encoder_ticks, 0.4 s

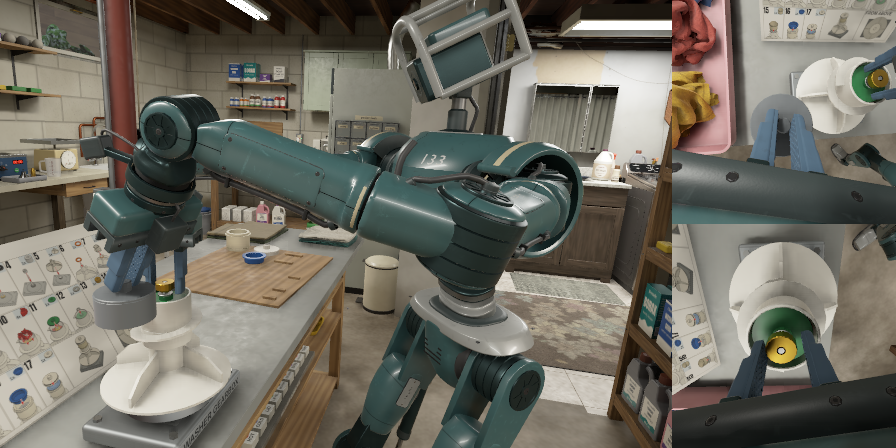R joints 91 4 -83 53 -93 96 164, 571 -16 238, 0 0 -100, -91 42 -1, 37. L joints 90 35 -72 73 -88 78 -14, 622 154 316, 31 -38 -87, -78 -62 0, 14. Torso joints 431. Base. Camera 591 702 507, -40 -89 -22, -92 40 5
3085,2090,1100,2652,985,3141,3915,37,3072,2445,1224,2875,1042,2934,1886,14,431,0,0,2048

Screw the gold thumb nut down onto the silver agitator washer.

3087,2091,1096,2653,989,3138,3648,37,3072,2444,1224,2874,1042,2934,1886,0,431,0,0,2048
